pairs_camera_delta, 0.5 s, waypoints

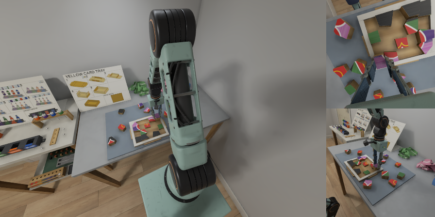R -48 43 808, 0 66 75, -93 27 -24, 34. Base. Camera 703, 0 -66 -75

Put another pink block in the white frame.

position x=-1 y=+6 z=+5 grip=-34 | base forward=+0 left=+0 turn_left=+0.0
